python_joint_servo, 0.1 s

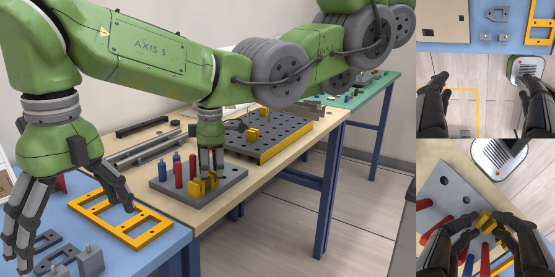R joints -52 6 33 60 138 123 55, 361 167 917, 0 0 -100, -71 71 0, 22, tips 18 -19 146, 18 19 146, -18 19 147, -18 -19 146. L joints 66 -14 77 48 58 -145 82, 255 586 1052, 0 0 -100, 0 -100 0, 126, tips 18 74 147, 18 -74 147, -18 -74 147, -18 74 147. Torso joints 845. Base. Camera -111 759 1322, 58 -72 -38, -78 -63 -1
right.servo_j([-0.913, 0.098, 0.583, 1.049, 2.401, 2.140, 0.959])
right.gripper.move(0.022)
right.move_thumb(0.018, -0.019, 0.146)
right.move_index(0.018, 0.019, 0.146)
right.move_middle(-0.018, 0.019, 0.147)
right.move_ring(-0.018, -0.019, 0.146)
left.servo_j([1.148, -0.241, 1.351, 0.839, 1.014, -2.538, 1.436])
left.gripper.move(0.126)
left.move_thumb(0.018, 0.074, 0.147)
left.move_index(0.018, -0.074, 0.147)
left.move_middle(-0.018, -0.074, 0.147)
left.move_ring(-0.018, 0.074, 0.147)
torso.move(0.845)
base.move(0.000, 0.000, 0.000)

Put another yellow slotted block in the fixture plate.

right.servo_j([-0.912, 0.097, 0.584, 1.049, 2.400, 2.141, 0.959])
right.gripper.move(0.016)
right.move_thumb(0.018, -0.015, 0.146)
right.move_index(0.018, 0.015, 0.146)
right.move_middle(-0.018, 0.014, 0.147)
right.move_ring(-0.018, -0.015, 0.146)
